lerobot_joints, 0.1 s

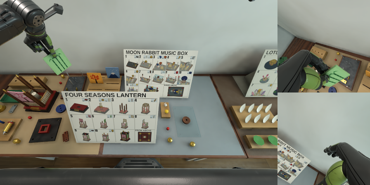R joints 117 48 -74 82 82 -98 32, 530 -290 572, -1 0 -100, 100 0 -1, 96, tips 15 -12 123, 21 106 124, 4 106 125, -13 107 122, -28 104 102. L joints 95 55 -88 88 58 -95 86, 558 401 325, -4 -5 -100, -54 -84 6, 0, tips 15 -40 124, 24 -54 125, 7 -54 125, -10 -42 56, -22 -42 51. Torso joints 473. Base. Head 0 55. Camera 96 1 680, 57 0 -82, 0 -100 0
{"right_j1.pos": 116.6, "right_j2.pos": 48.4, "right_j3.pos": -73.6, "right_j4.pos": 82.2, "right_j5.pos": 82.1, "right_j6.pos": -97.6, "right_j7.pos": 32.2, "right_grip.pos": 100, "right_thumb_x.pos": 15.0, "right_thumb_y.pos": -12.1, "right_thumb_z.pos": 123.1, "right_index_x.pos": 21.1, "right_index_y.pos": 105.7, "right_index_z.pos": 124.2, "right_middle_x.pos": 4.0, "right_middle_y.pos": 106.4, "right_middle_z.pos": 125.3, "right_ring_x.pos": -12.5, "right_ring_y.pos": 106.7, "right_ring_z.pos": 121.6, "right_little_x.pos": -28.1, "right_little_y.pos": 104.4, "right_little_z.pos": 102.2, "left_j1.pos": 94.6, "left_j2.pos": 55.5, "left_j3.pos": -88.0, "left_j4.pos": 87.6, "left_j5.pos": 58.5, "left_j6.pos": -94.6, "left_j7.pos": 86.0, "left_grip.pos": 0, "left_thumb_x.pos": 15.0, "left_thumb_y.pos": -39.7, "left_thumb_z.pos": 124.0, "left_index_x.pos": 23.8, "left_index_y.pos": -53.9, "left_index_z.pos": 125.1, "left_middle_x.pos": 7.0, "left_middle_y.pos": -54.1, "left_middle_z.pos": 125.4, "left_ring_x.pos": -10.5, "left_ring_y.pos": -42.1, "left_ring_z.pos": 56.1, "left_little_x.pos": -21.8, "left_little_y.pos": -41.6, "left_little_z.pos": 51.0, "t1.pos": 472.6, "forward.pos": 0.0, "left.pos": 0.0, "turn_left.pos": 0.0, "pan.pos": 0.1, "tilt.pos": 55.0}

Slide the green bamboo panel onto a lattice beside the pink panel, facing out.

{"right_j1.pos": 116.2, "right_j2.pos": 48.7, "right_j3.pos": -73.6, "right_j4.pos": 82.8, "right_j5.pos": 82.0, "right_j6.pos": -97.3, "right_j7.pos": 32.4, "right_grip.pos": 100, "right_thumb_x.pos": 14.9, "right_thumb_y.pos": -12.0, "right_thumb_z.pos": 123.1, "right_index_x.pos": 21.1, "right_index_y.pos": 105.6, "right_index_z.pos": 124.3, "right_middle_x.pos": 3.9, "right_middle_y.pos": 106.3, "right_middle_z.pos": 125.3, "right_ring_x.pos": -12.6, "right_ring_y.pos": 106.7, "right_ring_z.pos": 121.6, "right_little_x.pos": -28.2, "right_little_y.pos": 104.3, "right_little_z.pos": 102.2, "left_j1.pos": 94.7, "left_j2.pos": 59.7, "left_j3.pos": -89.6, "left_j4.pos": 87.5, "left_j5.pos": 56.8, "left_j6.pos": -95.7, "left_j7.pos": 89.4, "left_grip.pos": 0, "left_thumb_x.pos": 15.9, "left_thumb_y.pos": -52.4, "left_thumb_z.pos": 119.7, "left_index_x.pos": 22.2, "left_index_y.pos": -46.9, "left_index_z.pos": 122.4, "left_middle_x.pos": 6.1, "left_middle_y.pos": -47.0, "left_middle_z.pos": 122.0, "left_ring_x.pos": -10.7, "left_ring_y.pos": -42.4, "left_ring_z.pos": 55.9, "left_little_x.pos": -21.4, "left_little_y.pos": -41.5, "left_little_z.pos": 50.9, "t1.pos": 475.6, "forward.pos": 0.0, "left.pos": 0.0, "turn_left.pos": 0.0, "pan.pos": -0.1, "tilt.pos": 54.9}
